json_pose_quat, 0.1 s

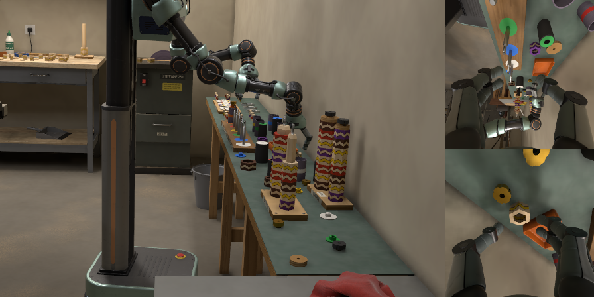R 610 -123 62, 14 36 -92, -93 37 0, 54, tips 0 -36 145, 12 35 147, -12 36 147. L 416 203 195, 7 -57 -82, 99 12 0, 55, tips 0 37 145, 12 -35 146, -12 -35 146. Base. Camera 411 -2380 594, -4 97 -24, 100 5 5
{"right": {"position": [0.610, -0.123, 0.062], "rotation": [0.163, -0.551, 0.810, 0.113], "gripper": 0.054, "thumb": [0.000, -0.036, 0.145], "index": [0.012, 0.035, 0.147], "middle": [-0.012, 0.036, 0.147]}, "left": {"position": [0.416, 0.203, 0.195], "rotation": [0.227, 0.631, 0.715, -0.199], "gripper": 0.055, "thumb": [0.000, 0.037, 0.145], "index": [0.012, -0.035, 0.146], "middle": [-0.012, -0.035, 0.146]}, "base": [0.000, 0.000, 0.000]}

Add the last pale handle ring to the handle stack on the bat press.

{"right": {"position": [0.611, -0.120, 0.048], "rotation": [0.167, -0.552, 0.810, 0.111], "gripper": 0.050, "thumb": [0.000, -0.031, 0.145], "index": [0.012, 0.031, 0.146], "middle": [-0.012, 0.031, 0.146]}, "left": {"position": [0.416, 0.204, 0.194], "index": [0.012, -0.036, 0.146], "middle": [-0.012, -0.036, 0.146]}}
